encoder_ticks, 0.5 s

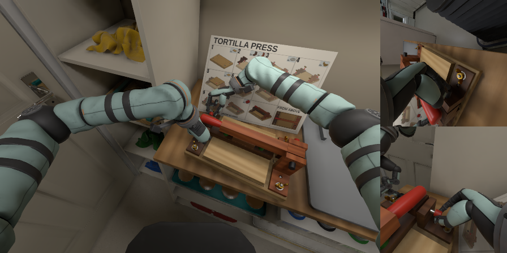R joints 73 42 -59 68 143 -81 -2, 536 -76 83, -47 24 -85, 45 89 0, 4, tips 13 27 104, 13 50 106, 6 38 53. L joints 74 37 -62 112 98 -82 -26, 426 -25 87, 50 -2 -86, 54 79 30, 0, tips 17 -37 68, 14 -40 104, 5 -37 62. Torso joints 238. Base. Camera 143 1 505, 61 1 -79, 1 -100 0
2877,2531,1378,2816,3670,1126,2029,4,13,27,104,13,50,106,6,38,53,2896,2466,1348,3319,3160,1116,1750,0,17,-37,68,14,-40,104,5,-37,62,238,0,0,2048

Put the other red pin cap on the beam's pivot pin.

2871,2540,1377,2847,3659,1143,2040,0,14,41,100,15,37,101,6,38,53,2896,2465,1348,3317,3159,1116,1748,0,17,-37,68,14,-41,104,5,-37,62,238,0,0,2048
